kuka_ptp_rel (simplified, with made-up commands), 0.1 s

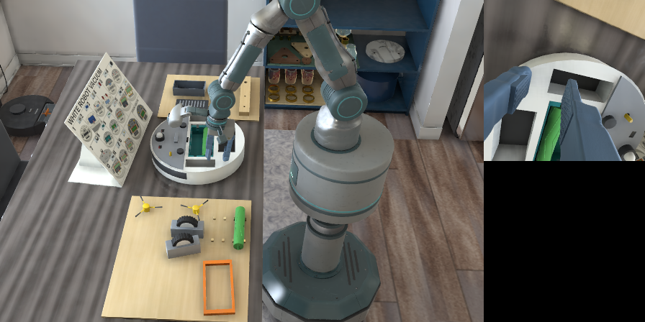R joints -12 22 130 -4 20 104, 443 87 865, 15 1 -99, 99 2 15, 41. Torso joints 129. Base. Camera 337 1475 2103, 0 -74 -67, -100 -2 2

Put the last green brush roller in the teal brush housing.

PTP_REL {A1 -3.88, A2 0.29, A3 0.06, A4 -1.58, A5 -0.15, A6 5.35}
